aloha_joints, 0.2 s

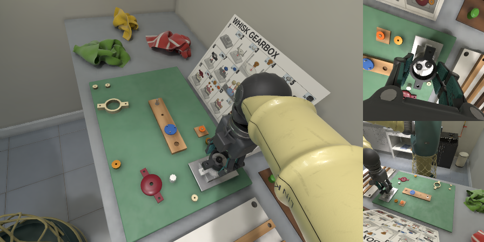R joints 122 49 47 100 108 70 60, 764 -327 924, 1 0 -100, -35 -94 0, 56. Torso joints 587. Base. Camera 498 -362 1361, 49 35 -80, 70 -71 12
[2.135, 0.847, 0.820, 1.743, 1.893, 1.218, 1.056, 0.50, 0.587, 0.000, 0.000, 0.000]

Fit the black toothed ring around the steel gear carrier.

[2.128, 0.845, 0.818, 1.741, 1.890, 1.210, 1.057, 0.44, 0.587, 0.000, 0.000, 0.000]
